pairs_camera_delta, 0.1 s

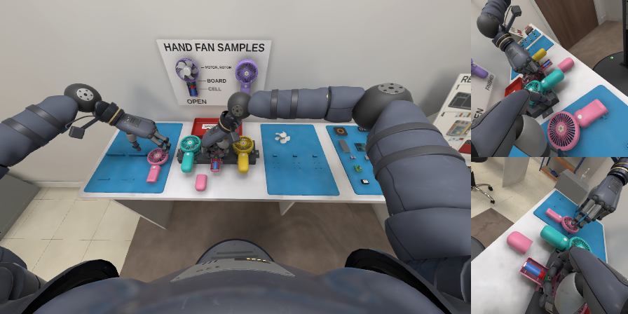R -67 0 584, 12 64 76, -99 6 10, 5, tips 18 32 107, 18 59 108, 6 45 63, -10 43 56, -22 42 52. L -301 -30 569, 0 58 82, -100 -2 0, 88, tips 15 5 124, 24 -98 125, 7 -98 126, -10 -40 66, -21 -39 60. Base. Head -2 55. Camera 522, 0 -57 -82

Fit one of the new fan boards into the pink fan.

R: position x=+0 y=+1 z=+1 rotation rx=-0.1 ry=+0.0 rz=+0.0 grip=-5 thumb thumb_x=-1 thumb_y=+5 thumb_z=-3 index index_x=+1 index_y=-6 index_z=-3 middle middle_x=+0 middle_y=+0 middle_z=+0 ring ring_x=+0 ring_y=+0 ring_z=+0 little little_x=+1 little_y=+0 little_z=+0 | L: position x=+0 y=+0 z=+1 thumb thumb_x=+0 thumb_y=-1 thumb_z=+1 index index_x=+0 index_y=+0 index_z=+0 middle middle_x=+0 middle_y=+0 middle_z=+0 ring ring_x=+0 ring_y=+0 ring_z=+0 little little_x=+0 little_y=+0 little_z=+0 | head pan=+0.1 tilt=-0.1
